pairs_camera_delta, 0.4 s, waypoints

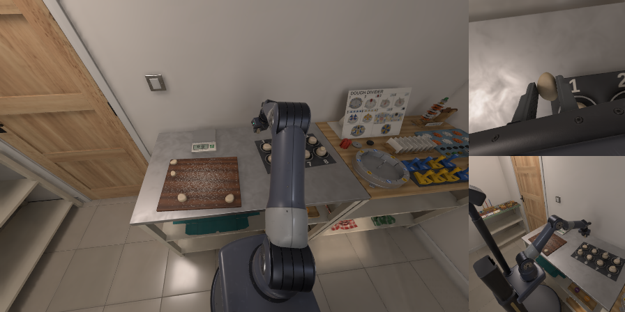R 143 -160 954, -13 31 94, 95 -24 21, 29. Base. Head -10 48. Camera 707, 0 -67 -74

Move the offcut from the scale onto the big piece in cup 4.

position x=+151 y=+0 z=+0 rotation rx=-0.1 ry=+16.0 rz=+17.7 grip=-1 | base forward=+0 left=+0 turn_left=+0.0
